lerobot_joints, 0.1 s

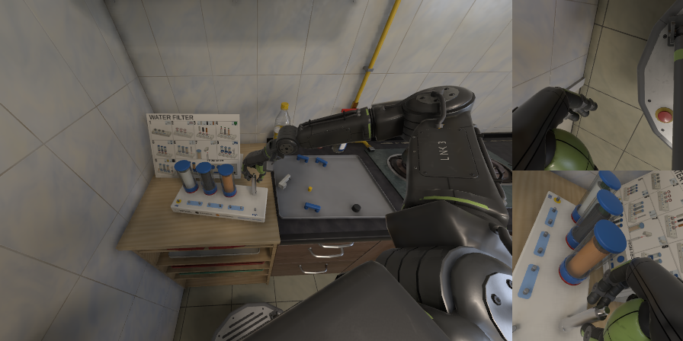R joints 110 55 -130 107 85 -28 15, 495 -212 968, -1 0 -100, 77 63 -1, 22, tips 16 29 124, 23 65 125, 6 65 125, -10 40 66, -22 39 59. L joints 23 27 -123 57 60 -35 102, 28 257 487, -76 -24 -61, -39 -59 71, 96, tips 15 12 123, 21 -106 124, 4 -106 125, -13 -107 122, -28 -104 102. Torso joints 476. Base. Head -25 45. Camera 96 -35 1447, 64 -30 -71, -42 -91 0
{"right_j1.pos": 110.2, "right_j2.pos": 54.8, "right_j3.pos": -130.1, "right_j4.pos": 107.0, "right_j5.pos": 85.4, "right_j6.pos": -28.4, "right_j7.pos": 14.5, "right_grip.pos": 23, "right_thumb_x.pos": 15.5, "right_thumb_y.pos": 28.6, "right_thumb_z.pos": 123.9, "right_index_x.pos": 23.3, "right_index_y.pos": 65.4, "right_index_z.pos": 124.8, "right_middle_x.pos": 6.1, "right_middle_y.pos": 65.4, "right_middle_z.pos": 125.1, "right_ring_x.pos": -10.1, "right_ring_y.pos": 40.3, "right_ring_z.pos": 65.6, "right_little_x.pos": -21.7, "right_little_y.pos": 39.4, "right_little_z.pos": 59.3, "left_j1.pos": 23.4, "left_j2.pos": 27.1, "left_j3.pos": -122.8, "left_j4.pos": 56.9, "left_j5.pos": 59.7, "left_j6.pos": -35.3, "left_j7.pos": 101.8, "left_grip.pos": 100, "left_thumb_x.pos": 15.0, "left_thumb_y.pos": 12.1, "left_thumb_z.pos": 123.1, "left_index_x.pos": 21.1, "left_index_y.pos": -105.7, "left_index_z.pos": 124.2, "left_middle_x.pos": 4.0, "left_middle_y.pos": -106.2, "left_middle_z.pos": 125.3, "left_ring_x.pos": -12.5, "left_ring_y.pos": -106.9, "left_ring_z.pos": 121.5, "left_little_x.pos": -28.1, "left_little_y.pos": -104.4, "left_little_z.pos": 102.2, "t1.pos": 475.6, "forward.pos": 0.0, "left.pos": 0.0, "turn_left.pos": 0.0, "pan.pos": -25.0, "tilt.pos": 45.0}

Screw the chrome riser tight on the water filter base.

{"right_j1.pos": 110.2, "right_j2.pos": 54.7, "right_j3.pos": -130.1, "right_j4.pos": 107.2, "right_j5.pos": 84.7, "right_j6.pos": -28.5, "right_j7.pos": 15.6, "right_grip.pos": 16, "right_thumb_x.pos": 14.5, "right_thumb_y.pos": 31.6, "right_thumb_z.pos": 123.9, "right_index_x.pos": 23.3, "right_index_y.pos": 62.4, "right_index_z.pos": 124.8, "right_middle_x.pos": 6.1, "right_middle_y.pos": 60.4, "right_middle_z.pos": 125.1, "right_ring_x.pos": -10.1, "right_ring_y.pos": 40.3, "right_ring_z.pos": 65.5, "right_little_x.pos": -21.4, "right_little_y.pos": 39.4, "right_little_z.pos": 59.0, "left_j1.pos": 23.3, "left_j2.pos": 27.1, "left_j3.pos": -122.8, "left_j4.pos": 56.9, "left_j5.pos": 59.8, "left_j6.pos": -35.3, "left_j7.pos": 101.8, "left_grip.pos": 100, "left_thumb_x.pos": 15.0, "left_thumb_y.pos": 12.0, "left_thumb_z.pos": 123.1, "left_index_x.pos": 21.1, "left_index_y.pos": -105.7, "left_index_z.pos": 124.2, "left_middle_x.pos": 4.0, "left_middle_y.pos": -106.2, "left_middle_z.pos": 125.3, "left_ring_x.pos": -12.5, "left_ring_y.pos": -106.9, "left_ring_z.pos": 121.5, "left_little_x.pos": -28.1, "left_little_y.pos": -104.4, "left_little_z.pos": 102.2, "t1.pos": 475.6, "forward.pos": -0.1, "left.pos": 0.1, "turn_left.pos": 0.0, "pan.pos": -24.9, "tilt.pos": 45.0}
